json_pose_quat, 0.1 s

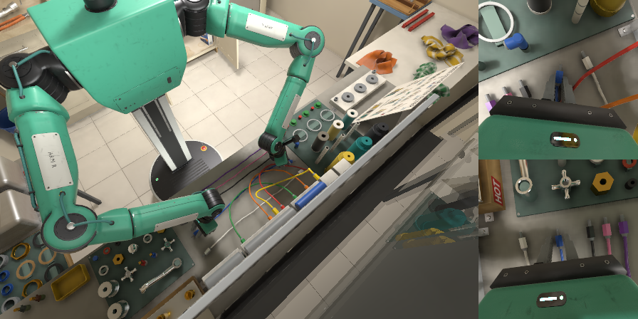R 544 -157 31, 1 -50 -87, -100 -1 -1, 24. L 546 349 16, 28 42 -86, 83 -55 1, 13. Base. Camera 756 -107 923, -35 28 -89, 63 78 0
{"right": {"position": [0.544, -0.157, 0.031], "rotation": [0.179, 0.688, -0.679, 0.185], "gripper": 0.024}, "left": {"position": [0.546, 0.349, 0.016], "rotation": [0.121, -0.851, -0.456, -0.232], "gripper": 0.013}, "base": [0.000, 0.000, 0.000]}

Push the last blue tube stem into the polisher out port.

{"right": {"position": [0.545, -0.153, 0.020], "rotation": [0.178, 0.691, -0.676, 0.185]}, "left": {"gripper": 0.000}}
